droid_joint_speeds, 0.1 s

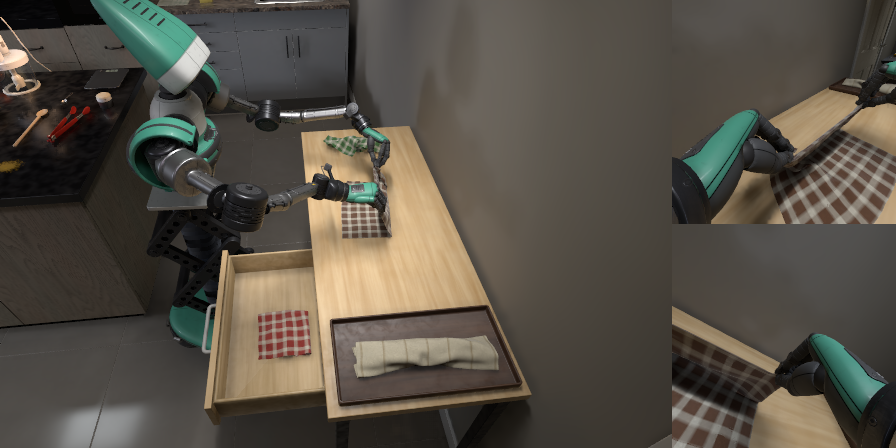R joints 97 51 -119 107 1 -54 112, 614 -196 991, 55 2 -83, 83 -10 55, 0, tips 14 40 125, 20 51 126, 3 47 125, -13 47 121, -27 49 109. L joints 53 12 -24 55 75 -59 -17, 655 39 982, -8 -61 -79, -86 44 -25, 0, tips 15 -39 125, 21 -49 125, 5 -49 127, -13 -47 122, -28 -49 110. Torso joints 317. Base. Camera 354 -1139 1863, 9 71 -70, 99 -12 0

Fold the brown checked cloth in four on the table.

[-0.14, 0.07, -0.03, 0.20, -0.34, -0.26, 0.11, 1.00, 0.000, 0.000, 0.000, 0.000, 0.000, 0.000, 0.000, 0.000, 0.000, 0.000, 0.000, 0.000, 0.000, 0.000, 0.000, -0.07, 0.05, -0.03, 0.12, 0.11, -0.20, -0.53, 1.00, 0.000, 0.000, 0.000, 0.000, 0.000, 0.000, 0.000, 0.000, 0.000, 0.000, 0.000, 0.000, 0.000, 0.000, 0.000, 0.000, 0.000, 0.000, 0.00]
